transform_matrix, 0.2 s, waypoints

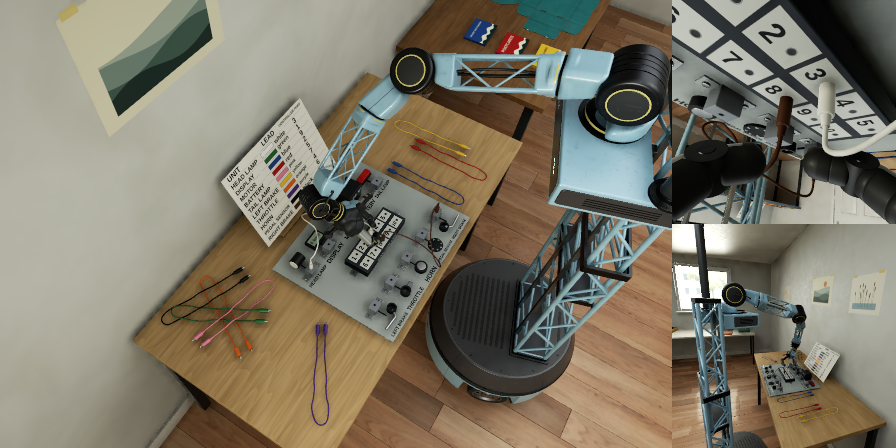R 577 120 104, -64 -26 -73, 48 -87 -11, 24, tips 0 -24 158, 30 122 160, 0 23 161, -30 125 157. Base. Camera 468 1057 1657, 13 -51 -85, -97 -26 0
matrix: 0.602 0.481 -0.637 0.577 0.420 -0.870 -0.260 0.120 -0.679 -0.112 -0.726 0.104; gripper: 0.024; thumb: 0.000 -0.024 0.158; index: 0.030 0.122 0.160; middle: 0.000 0.023 0.161; ring: -0.030 0.125 0.157
base: 0.000 0.000 0.000

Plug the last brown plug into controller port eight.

matrix: 0.662 0.456 -0.595 0.580 0.489 -0.864 -0.119 0.115 -0.568 -0.212 -0.795 0.144; gripper: 0.022; index: 0.030 0.126 0.156; middle: 0.000 0.022 0.160
